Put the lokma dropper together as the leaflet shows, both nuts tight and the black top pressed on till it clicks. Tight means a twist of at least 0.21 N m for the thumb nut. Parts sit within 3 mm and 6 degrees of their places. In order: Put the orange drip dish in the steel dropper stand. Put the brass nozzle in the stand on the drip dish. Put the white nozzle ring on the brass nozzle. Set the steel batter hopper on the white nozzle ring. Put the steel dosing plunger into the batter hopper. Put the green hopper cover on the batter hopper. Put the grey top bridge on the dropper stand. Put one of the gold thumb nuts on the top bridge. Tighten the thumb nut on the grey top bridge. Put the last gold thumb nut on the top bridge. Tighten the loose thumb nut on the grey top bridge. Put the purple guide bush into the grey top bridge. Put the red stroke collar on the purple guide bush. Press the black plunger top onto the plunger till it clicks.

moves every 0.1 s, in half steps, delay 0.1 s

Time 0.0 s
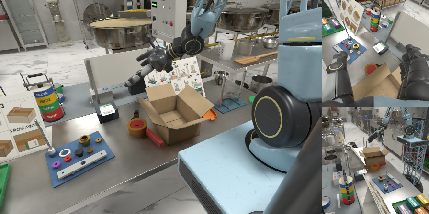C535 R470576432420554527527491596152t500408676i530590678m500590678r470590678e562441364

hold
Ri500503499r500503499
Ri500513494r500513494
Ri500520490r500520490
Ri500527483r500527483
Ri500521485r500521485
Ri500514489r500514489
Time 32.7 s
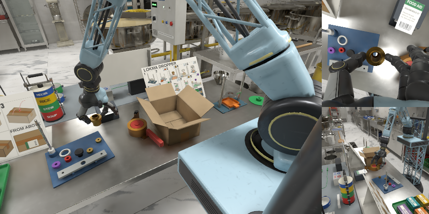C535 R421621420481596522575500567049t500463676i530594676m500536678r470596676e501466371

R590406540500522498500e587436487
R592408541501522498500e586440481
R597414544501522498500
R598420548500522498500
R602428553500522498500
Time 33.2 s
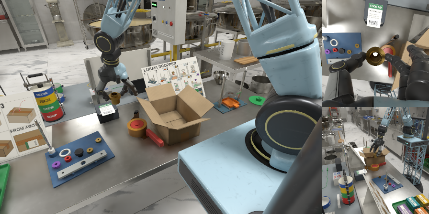C535 R446598431485596526586500550049t500463676i530594676m500536678r470596676e523451366

R607436558500522498500
R608446562500524498500
R609456566500528498500
R610468570501530498500
R610476572502528500500
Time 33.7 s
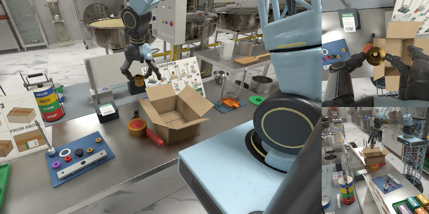C535 R475585448492596528596499529049t500463676i530594676m500536678r470596676e539444362

R613486573502528500500
R613492573501528498500e527500518
R612496571501528498500
R614498569501528498500
R617498564501528498500
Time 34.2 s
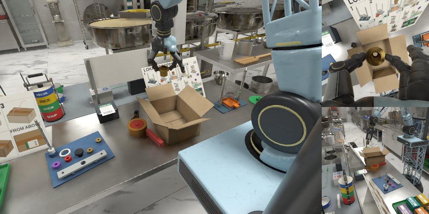C535 R505583466500595530600499504049t500463676i530594676m500536678r470596676e546444366

R620498559501526498500
R623498554502520500500
R625498548500512500500
R630496542
R628498536
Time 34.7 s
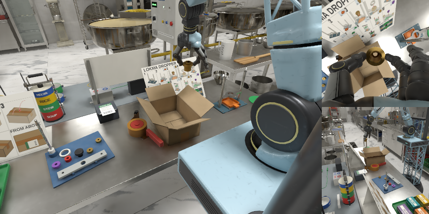C535 R539583480505595529599498488049t500463676i530594676m500536678r470596676e554445371

R629498530
R630498526e551502514
R633496523e553502514
R635498522501502498500e551504514
R633500521
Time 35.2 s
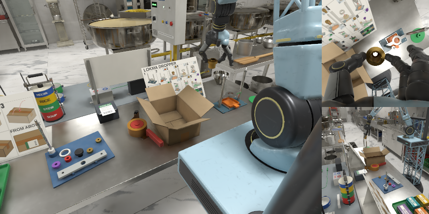C535 R574583487505595530599498488049t500463676i530594676m500536678r470596676e567445376

R628508520
R620528520
R609554523
R586580524
R567598523
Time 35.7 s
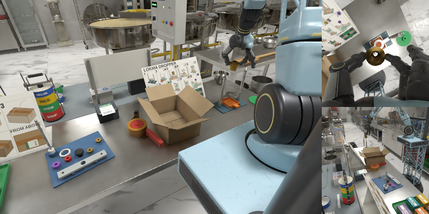C535 R603592492506595529599498488049t500463676i530594676m500536678r470596676e578449384

R550602519
R535598518
R512588516
R489580515
R478566512
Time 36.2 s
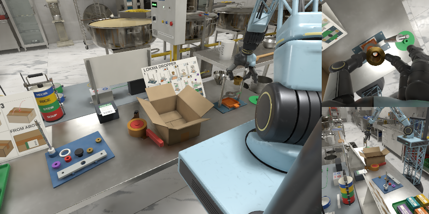C535 R612620497506595529599498488049t500463676i530594676m500536678r470596676e589465405

R479552507
R488536501
R494524499
R498514500
R498510500
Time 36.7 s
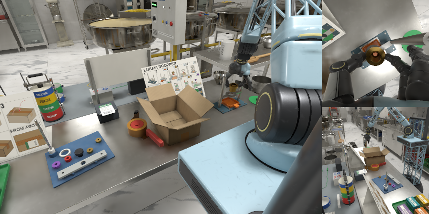C535 R609630498506595530599498488049t500463676i530594676m500536678r470596676e588470412

hold
hold
hold
hold
R497506497
R493514496
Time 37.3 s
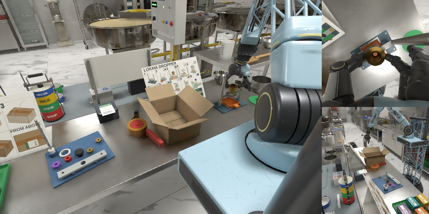C535 R609631498506595530599498488049t500463676i530594676m500536678r470596676e588471412

R493518496
R498514499
R500512500500500502500
R500514500
R500522500
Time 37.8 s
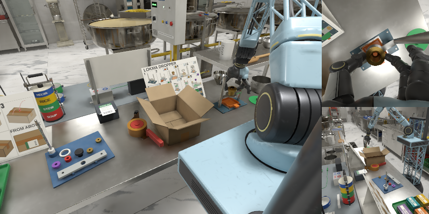C535 R608635498505595530599498488049t500463676i530594676m500536678r470596676e589474415

R498526499
R500522500
R500514500
R500506498
hold
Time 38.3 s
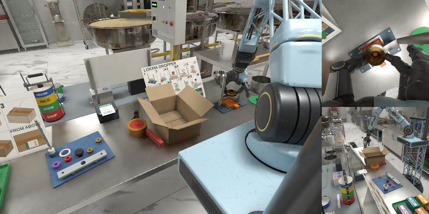C535 R608641498505595530599498488049t500463676i530594676m500536678r470596676e590477418

hold
hold
R500498500t500507499m500489498
Rt500501500m500499500
Rt500499500m500501500
hold
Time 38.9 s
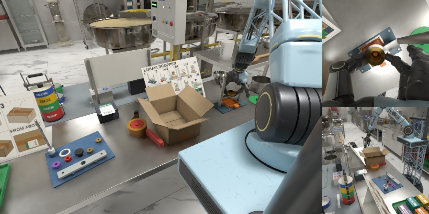C535 R608641498505595530599498488051t500462676i530594676m500537678r470596676e590477418

Rt500499500m500500499
Rt500498500i500502499m500501500r500502499
Rt500494500i500504498m500505500r500504498
Rt500491500i500517491m500508500r500516491
Rt500493500i500520489m500506500r500517490
Rt500496500i500516490m500503500r500516489
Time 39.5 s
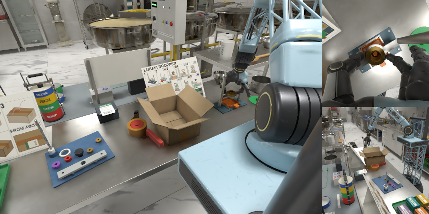C535 R608641498505595530599498488066t500455676i530609669m500544678r470609669e590477418

Ri500513490r500514490
Ri500510492r500511491
R498492500
R498476500i500504497
R500454498i500502498r500502498
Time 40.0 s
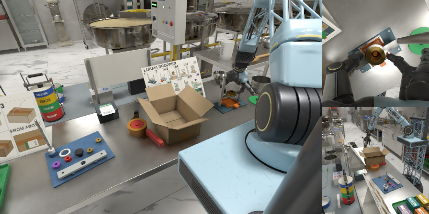C535 R608639498505595530599499488068t500454676i530623658m500545678r470623658e590475416

R500434498e493460463
R500420500e491454455
R500412500e488452450
R500414500i500501500e488456450
R500420500e489462453
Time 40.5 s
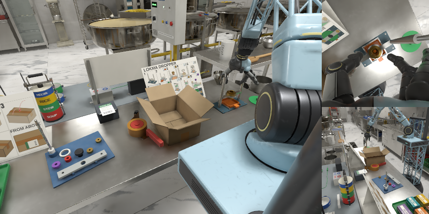C535 R608618498505595530599498488068t500453676i530625656m500545678r470625657e587464404

R500436500e491470463
R500454500
R500474502
R500490502
hold
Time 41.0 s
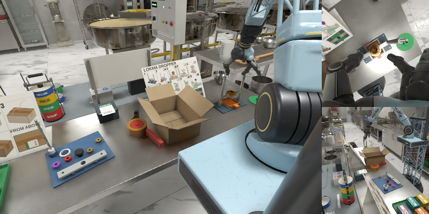C535 R608608498505595530599498488068t500453676i530625657m500545678r470625657e585459398

hold
Rt500497501m500502501
Rt500487504m500513503
Rt500470504m500526503
Rt500460499m500538499
Rt500467497
Rt500481496m500520497
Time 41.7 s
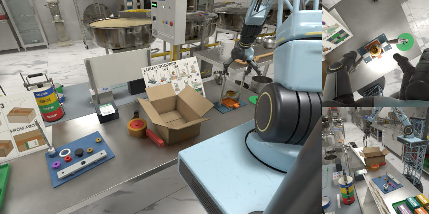C535 R608608498505595530599498488133t500421680i530625657m500577681r470625657e585459398

Rt500491497m500509498
hold
hold
R485492487t500502499m500497500
R465482474t500506500m500493500
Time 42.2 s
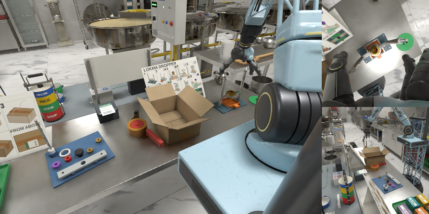C535 R608608498505595530599498488152t500408676i530625657m500590678r470625657e585459398

R438472458t500509500m500491500
R417472448t500510500m500490500
R400474446t500510500m500490500
R393478448t500508499m500490499e442472450
R393482450t500507499m500490499e450476455
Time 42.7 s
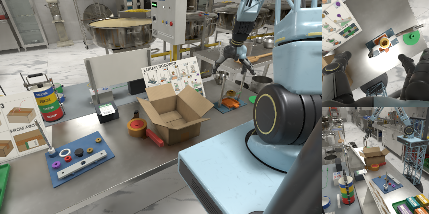C535 R591601487505595530599499488133t500420677i530625657m500576679r470625657e574451388

R397486451t500506500m500490500e453480458
R403490456t500507500m500489500
R412494460502498500500t500507500m500489500
R419496464506498501500t500508500m500489500
R428498466506500501500t500509500m500489500
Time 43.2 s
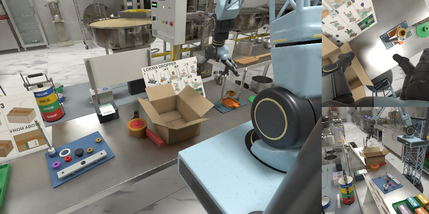C535 R562598474506595532599498488104t500431676i530625657m500558678r470625657e558445374

R435498471504500501500t500509500m500488498
R440498474504500501500t500509500m500488493
R442500473506500501500t500509500m500490490
R440500474506498501500t500509500
R442500473504498501500t500509500
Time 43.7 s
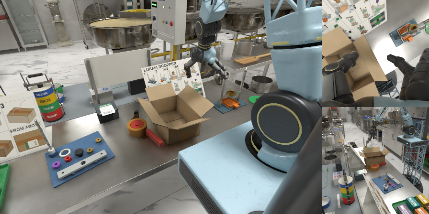C535 R544597467505593537599499488073t500443676i530625657m500540670r470625657e548444367

R444500475504498501500t500509496m500500498
R444500475504498499500t500510491
R431502470504494499500t500507495m500497499
R408502459502486500500t500506502i500497502m500490497r500496503e474498469
R391500451500478500500t500501497i500499500m500501500r500500501e480498470
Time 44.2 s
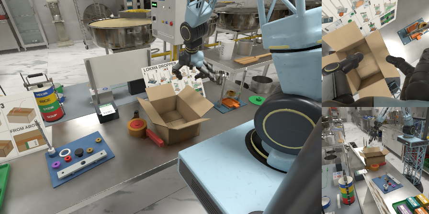C535 R527598459503591541600500492058t500456670i530625657m500538666r470624657e538444359

R384498448500474500500t500503496m500501500
R380500447500474502500t500505496i500497502m500496500r500497503
R382500447500474502500t500499497i500502499m500503501r500501500
R384500448500474502500t500499497i500502499
R382500449500474502500m500505501
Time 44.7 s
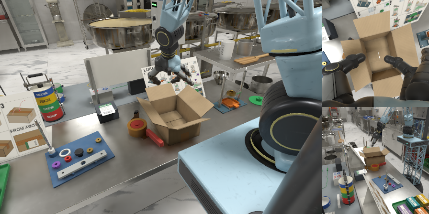C535 R499597447495591541599500513049t500461667i530623658m500534666r470623659e532444353

R382502449500474502500
R384500448500474502500
R384502448500474502500t500499500e469510491
R384508448502474501500e464514495
R384516448502474501500
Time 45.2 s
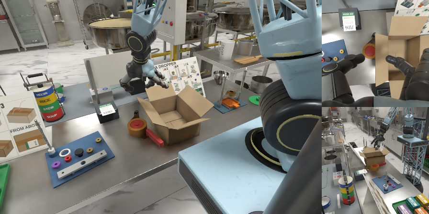C535 R467598434485591540593500536056t500460665i530625657m500539667r470624658e523446348

R386524448500474502500
R387532450498474500500
R390540453493476498500
R394548454491478496500
R396558455488478495500
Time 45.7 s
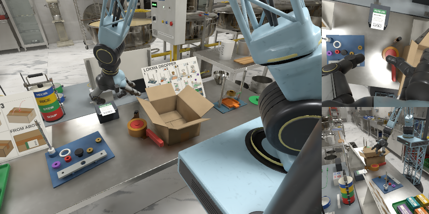C535 R432606419477592533582499558056t500459665i530625657m500539667r470624658e506456351

R398566455488478493500e440556558
R403572458488478493500e436564559
R406576461490480492500e435572553
R408578459489480490500e432580550
R408580459489480490500
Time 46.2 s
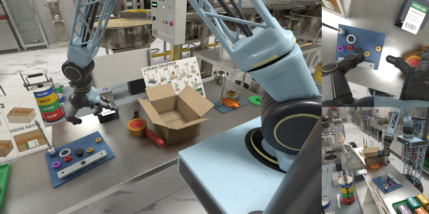C535 R406625407480596520569499573056t500459665i530625657m500539667r470624658e488474364

R408580461490480492500
R412576462490480492500
R422568466492482492500
R438558474494486493500
R459546483497490497500
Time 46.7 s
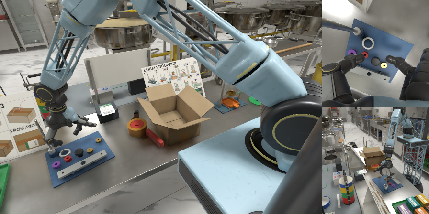C535 R383645397488599509555500583056t500459665i530625657m500539667r470624658e471498371

R478534493
R489524499
R496518499
R500512500
R500508502
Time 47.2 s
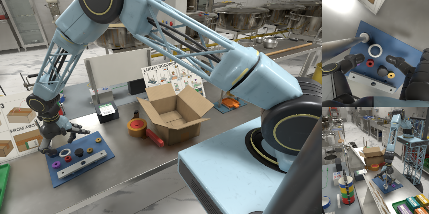C535 R378653396488599508552500585056t500459665i530625657m500539667r470624658e467504371

hold
hold
hold
hold
hold
R500514502
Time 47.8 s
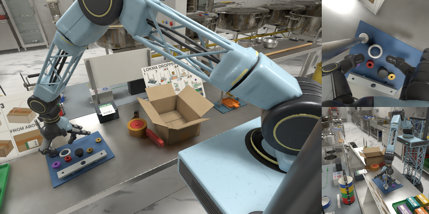C535 R378653396488599508553500585056t500459665i530625657m500539667r470624658e467505372

R499526504
R497534505
R497530503
R499528502
R497524503t500502497m500499497
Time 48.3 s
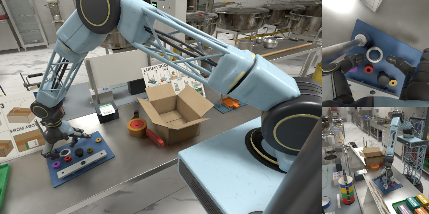C535 R377661397488599508553500585056t500459665i530625657m500539667r470624658e465511372

R499518502t500505493m500495493
R500514500t500508494m500492494e499512513
Rt500510496m500495496e500508510
R500504502500500500500t500499503i500498501m500499500r500499500
Rt500498503i500494505m500497500r500496504
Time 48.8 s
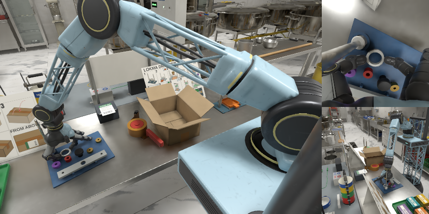C535 R377664397488599507553500585044t500466658i530624658m500533660r470623658e464513374

Rt500498503i500493506r500493506
Rt500502498i500492506m500494498r500492506
R500500498t500503497i500492506r500491507
R500492498i500492506
R501480496t500503498i500492505
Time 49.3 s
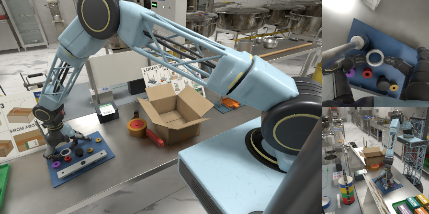C535 R377664397489599508553499585043t500465658i530614666m500531660r470619662e464513374

R503474497498500500500i500492505r500492506
R504476499t500504499i500493504m500494499r500494504
R502482500i500493504
R501488498r500497502
Ri500497501m500495498r500497502
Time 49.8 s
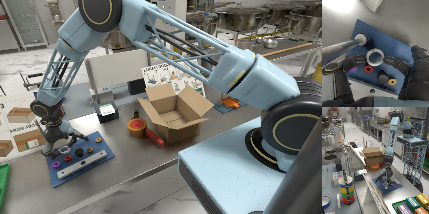C535 R377658397488599507552500585042t500466658i530601673m500531661r470608670e466509374

R500498500t500502499i500502499m500496498r500499500
Ri500506497r500502498
Ri500507496r500502498
Rt500502500i500506497
hold
R502496501i500502498r500501499
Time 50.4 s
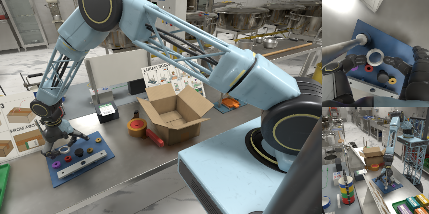C535 R377658397488599507552500585042t500466658i530609669m500531661r470608669e466509374

R509480504500502500500
R521462509500508500500
R544444520502516500500
R565432529502522500500
R581420536501526498500
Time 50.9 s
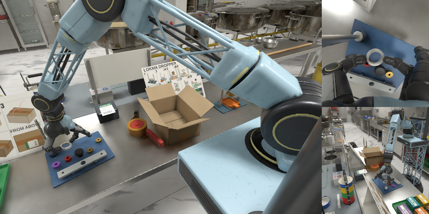C535 R384649400489599509559499580042t500466658i530609668m500531661r470609668e472496372

R588414540501530496500t500503499
R591412544501532496500i500499501m500495498r500499501
R591412544501532496500t500504499i500497502r500497502e566420490
R591414545501532496500i500495503m500494498r500495503e567426490
R592416547501532496500i500494504r500494504e567434488
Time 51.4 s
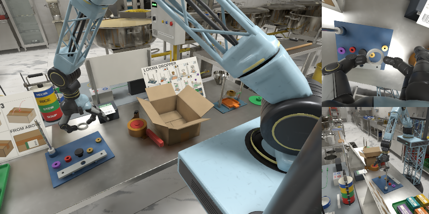C535 R408626410493599513579498561042t500466658i530608669m500531661r470608669e489474368

R595422551501532496500i500495503r500495503e565440488
R596428557501532494500i500496503r500496502e562448491
R598436564501534494500e557456496
R599444568501534494500
R599452575501538494500
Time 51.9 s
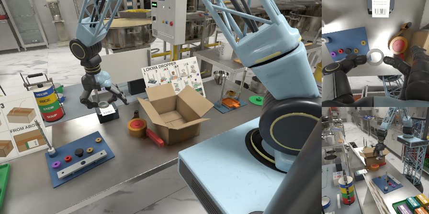C535 R433607424500599515594495534041t500466658i530602673m500531661r470601673e506460366

R600462579501540494500i500499500r500499501
R599470585501542494500
R598478587501542496500
R598486589501540496500
R597492592501538494500e516508539
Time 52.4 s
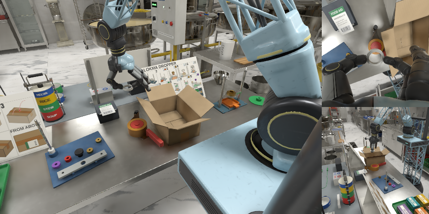C535 R460599446508599513600492497041t500466658i530600674m500531661r470600674e514457370

R593498593499540494500
R595500594499540496500
R598500589499538496500t500503499i500501500r500501499
R603500584501538496500m500494497
R606500579501540496500t500502500i500502499m500495498r500503499
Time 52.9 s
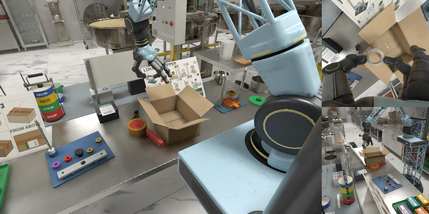C535 R487598469516598507592488462041t500466658i530601673m500531661r470600674e517461382

R609500574499540496500i500502498r500504498
R613500567499538496500i500504497r500504498e525518550
R616500562499532496500t500503499
R622500552500518498500i500502499m500494498r500501499
R623500546i500499501m500495498r500499500
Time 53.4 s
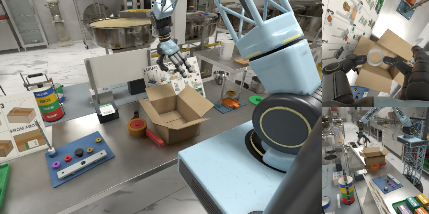C535 R517598487520598500574485434042t500466658i530605671m500531661r470605671e525465394

R626498537502502500500i500501500r500501500
R627498531
R629498524i500499500m500494498r500500501
R630498518t500504499i500497501m500494497r500499501e561494520
R631500513i500496502r500499500
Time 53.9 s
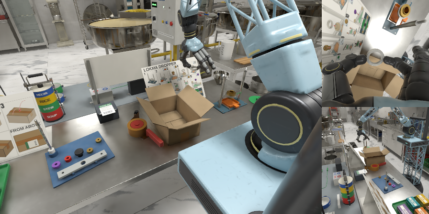C535 R551598495520598500573485433042t500466658i530605671m500531661r470606671e539464400

R630500509r500501499
R628500508i500498502r500500499
R626498508i500498501r500497501
R621500507
R613506507r500496502
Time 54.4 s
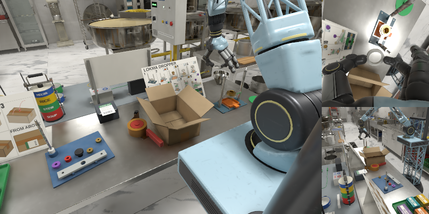C535 R586598498520598500573485433041t500466658i530601673m500531660r470603672e553464405

R596522505
R578542506
R554572503e531532542
R533596502
R516606500
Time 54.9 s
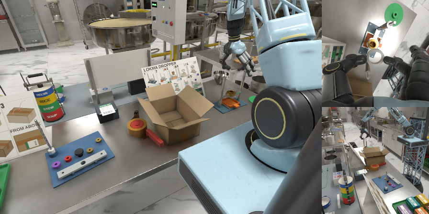C535 R607610499520598500573485433041t500466658i530600673m500531660r470601673e562472415

R502604500
R496582499
R498560499
R500538498
R500526498t500503499
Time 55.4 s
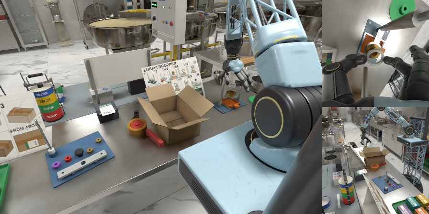C535 R608631499520598500573485433041t500466658i530600673m500531660r470600673e562481423

R500516500t500502499i500504498m500496498r500503498
R500510500i500506497r500506497
Ri500507496r500507496
Ri500506497r500506497
hold
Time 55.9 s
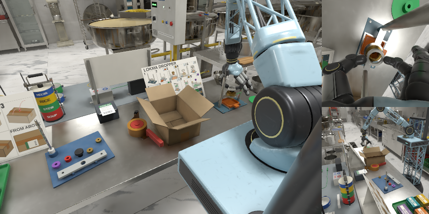C535 R608636498520598500573485433042t500466658i530606670m500531660r470606670e562483425

Rm500495498
Rt500503499i500499501r500499500
Ri500498501m500494498r500497502
R500502500i500497502r500495503
R500510500500500502500i500497502r500495503
R502518500501500506500i500496502r500495503
R502520500i500497501r500496502
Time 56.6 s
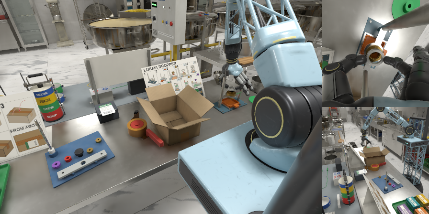C535 R608637499519598501573486433042t500466658i530606671m500531660r470604672e564484426

R502518500
R498516500502498500500i500497502
R500512500
R502506500
R500502500
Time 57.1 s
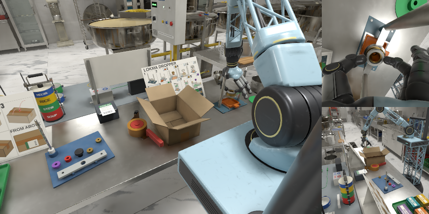C535 R608641498518598502574488433042t500466658i530602673m500531660r470600674e565486428

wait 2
Rm500495498
Rt500501500m500498500
Rt500499500m500501500
hold
Rt500499500m500501500
Rt500498500m500502500
Rt500496501m500504500
Rt500492507i500508495m500507506r500508496
Rt500492508i500515490m500506507r500515491
